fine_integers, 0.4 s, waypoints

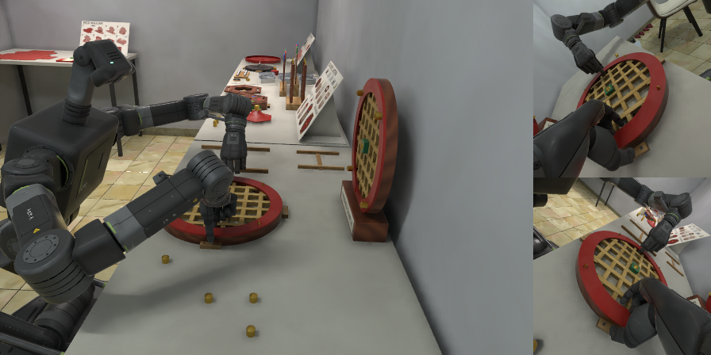R 528 -216 32, 0 0 -100, 0 100 0, 27, tips 15 18 125, 15 76 125, 6 44 74, -10 40 66, -21 40 59. L 529 83 32, 0 1 -100, 0 100 1, 27, tips 15 -18 124, 15 -76 125, 6 -44 74, -10 -40 66, -22 -39 60. Base. Camera 669 -1014 547, -2 91 -42, 100 4 4
52841,-21553,3229,55,-31398,-21,2672,1459,1787,12463,1517,7561,12547,590,4358,7378,-1019,4010,6586,-2135,3961,5865,52895,8266,3222,0,31387,96,2660,1505,-1807,12440,1472,-7570,12531,618,-4364,7404,-999,-3990,6585,-2155,-3921,5966,0,0,0

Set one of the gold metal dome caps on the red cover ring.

50166,-24138,8586,-2428,-31362,-290,2679,1469,1797,12465,1514,7472,12543,579,4392,7367,-1023,3979,6575,-2135,3861,5964,51717,11952,9223,-136,31432,-12,2657,1520,-1758,12442,1456,-7562,12530,616,-4377,7430,-1002,-3992,6558,-2064,-3946,5895,-2,-17,1
